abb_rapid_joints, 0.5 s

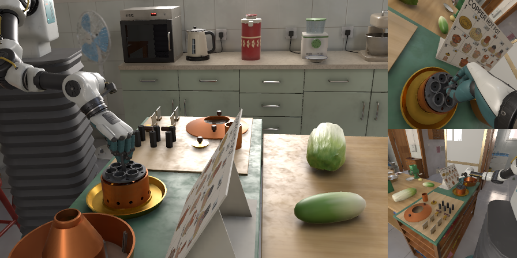R joints 11 53 68 43 -52 14, 441 -657 126, 0 0 -100, 88 -47 0, 1, tips 16 35 124, 16 56 125, 6 45 62, -10 43 56, -22 42 51. Torso joints 444. Base. Camera 654 -1599 567, -2 93 -36, 100 0 -4
MoveAbsJ [11.0,53.0,68.5,42.8,-51.6,13.8], vmax, fine, tool0;
g_MoveTo 0.6;
Set_thumb [15.7,35.3,123.9];
Set_index [16.3,56.4,125.0];
Set_middle [6.5,45.3,62.5];
Set_ring [-9.9,43.1,55.8];
Set_little [-21.9,41.6,50.8];
Set_torso [443.9];
Set_base [0.0,0.0,0.0];

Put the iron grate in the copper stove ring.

MoveAbsJ [13.1,50.2,63.3,43.5,-48.8,7.7], vmax, fine, tool0;
g_MoveTo 0.0;
Set_thumb [18.2,56.1,115.9];
Set_index [19.9,36.5,116.1];
Set_middle [6.4,45.3,62.8];
Set_ring [-10.0,42.5,56.0];
Set_little [-21.4,41.4,51.0];
Set_base [0.0,0.1,0.0];
